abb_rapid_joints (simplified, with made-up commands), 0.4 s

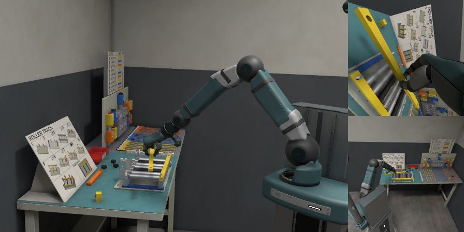R joints 76 32 103 -3 -42, 205 -621 150, -32 -38 -87, 72 -69 4, 4, tips 14 34 124, 16 61 125, 7 46 63. Torso joints 645. Base. Camera 1239 532 628, -70 -69 -19, -71 70 4
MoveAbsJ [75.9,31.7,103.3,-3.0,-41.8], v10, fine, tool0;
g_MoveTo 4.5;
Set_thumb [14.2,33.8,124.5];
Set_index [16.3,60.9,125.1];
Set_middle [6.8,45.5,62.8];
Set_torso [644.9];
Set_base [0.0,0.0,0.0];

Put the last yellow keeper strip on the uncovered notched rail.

MoveAbsJ [75.8,31.6,103.3,-3.0,-41.8], v80, fine, tool0;
g_MoveTo 0.0;
Set_thumb [16.3,50.2,119.1];
Set_index [18.0,45.7,119.7];
Set_middle [6.8,44.7,63.5];
Set_base [26.3,-1.0,-4.4];
